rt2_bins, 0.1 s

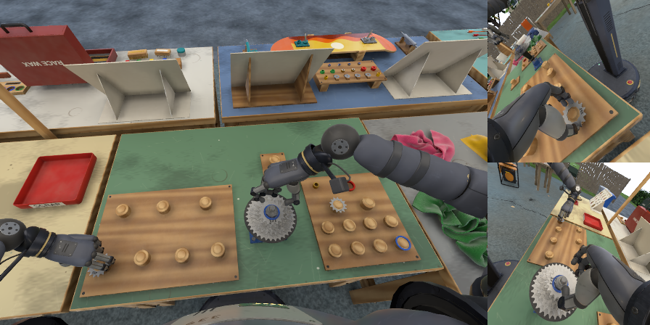R 350 -101 200, -25 9 -96, 16 99 5, 30, tips 16 16 107, 16 78 108, 6 44 74, -10 40 66, -21 39 59. L 277 404 40, 0 -3 -100, 16 99 -3, 43, tips 15 -19 124, 24 -75 125, 6 -78 126, -10 -42 57, -22 -42 51. Base. Head -5 55. Camera 122 -6 721, 57 -5 -82, -8 -100 0

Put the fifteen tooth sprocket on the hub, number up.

0 127 119 128 128 128 126 174 128 128 128 128 128 128 128 128 128 128 128 128 128 128 128 128 128 134 128 128 128 181 128 128 128 128 128 128 128 128 128 127 127 127 128 128 128 128 128 128 128 128
